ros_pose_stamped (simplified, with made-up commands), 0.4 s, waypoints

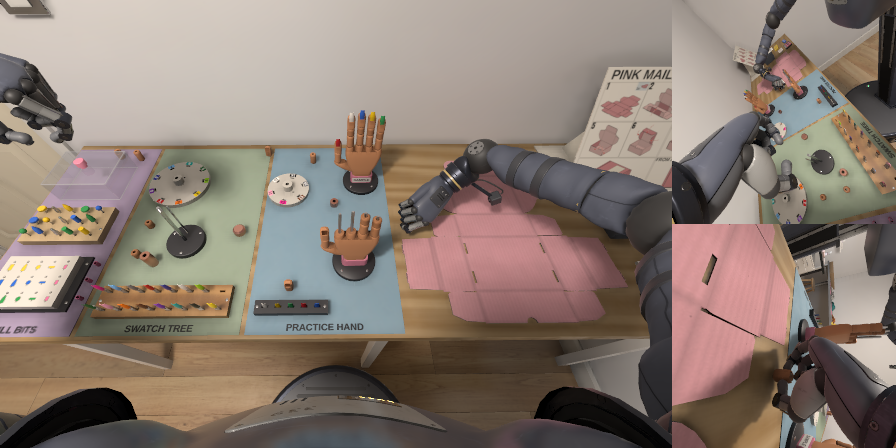R 530 -173 9, 28 50 -82, -87 49 0, 5, tips 18 32 106, 18 61 108, 7 43 66, -10 41 60, -22 40 54. L 440 409 323, 0 0 -100, -9 100 0, 14, tips 17 -26 106, 17 -68 108, 7 -44 74, -10 -40 66, -21 -39 60. Base. Head 0 56. Camera 121 0 591, 56 0 -83, 0 -100 0
right_pose: {position: {x: 0.5301, y: -0.1732, z: 0.0086}, orientation: {x: -0.480, y: 0.824, z: 0.150, w: 0.260}}
right_gripper: {position: 0.0053}
right_thumb: {thumb_x: 0.0176, thumb_y: 0.0320, thumb_z: 0.1059}
right_index: {index_x: 0.0179, index_y: 0.0612, index_z: 0.1078}
right_middle: {middle_x: 0.0066, middle_y: 0.0435, middle_z: 0.0665}
right_ring: {ring_x: -0.0096, ring_y: 0.0409, ring_z: 0.0597}
right_little: {little_x: -0.0215, little_y: 0.0402, little_z: 0.0542}
left_pose: {position: {x: 0.4402, y: 0.4092, z: 0.3233}, orientation: {x: -0.044, y: 0.999, z: -0.001, w: 0.002}}
left_gripper: {position: 0.0144}
left_thumb: {thumb_x: 0.0172, thumb_y: -0.0261, thumb_z: 0.1062}
left_index: {index_x: 0.0172, index_y: -0.0676, index_z: 0.1076}
left_middle: {middle_x: 0.0066, middle_y: -0.0435, middle_z: 0.0741}
left_ring: {ring_x: -0.0098, ring_y: -0.0400, ring_z: 0.0658}
left_little: {little_x: -0.0211, little_y: -0.0389, little_z: 0.0596}
base: {forward: 0.0000, left: 0.0000, turn_left: 0.000}
head: {pan: -0.002, tilt: 0.978}

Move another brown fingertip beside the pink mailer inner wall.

right_pose: {position: {x: 0.5300, y: -0.1730, z: 0.0087}, orientation: {x: -0.480, y: 0.825, z: 0.149, w: 0.260}}
right_gripper: {position: 0.0066}
right_thumb: {thumb_x: 0.0176, thumb_y: 0.0304, thumb_z: 0.1062}
right_index: {index_x: 0.0179, index_y: 0.0627, index_z: 0.1079}
right_middle: {middle_x: 0.0066, middle_y: 0.0436, middle_z: 0.0664}
right_ring: {ring_x: -0.0097, ring_y: 0.0410, ring_z: 0.0595}
right_little: {little_x: -0.0216, little_y: 0.0403, little_z: 0.0541}
left_pose: {position: {x: 0.4401, y: 0.4094, z: 0.3234}, orientation: {x: -0.044, y: 0.999, z: -0.001, w: 0.002}}
left_gripper: {position: 0.0145}
left_thumb: {thumb_x: 0.0171, thumb_y: -0.0266, thumb_z: 0.1062}
left_index: {index_x: 0.0171, index_y: -0.0676, index_z: 0.1075}
left_middle: {middle_x: 0.0066, middle_y: -0.0436, middle_z: 0.0742}
left_ring: {ring_x: -0.0099, ring_y: -0.0399, ring_z: 0.0657}
left_little: {little_x: -0.0209, little_y: -0.0389, little_z: 0.0597}
